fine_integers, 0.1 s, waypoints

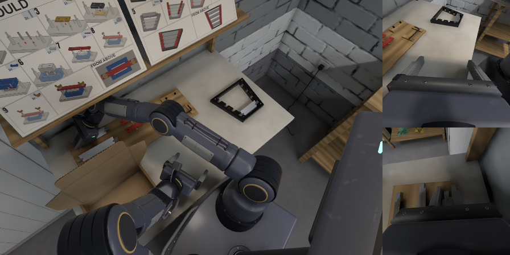R 733 22 852, 22 67 -71, 95 -32 0, 24. L 279 -156 949, 4 -84 -54, -100 -6 1, 110. Base. Camera 138 99 1755, 25 -41 -88, -82 -58 4
73328,2152,85199,-20701,-14928,-8533,2380,27890,-15587,94924,16707,-15712,9064,11000,0,0,0

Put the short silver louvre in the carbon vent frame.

73299,2209,85247,-20592,-14976,-8617,0,27906,-15646,94897,16746,-15606,9136,11000,-2,-1,-2
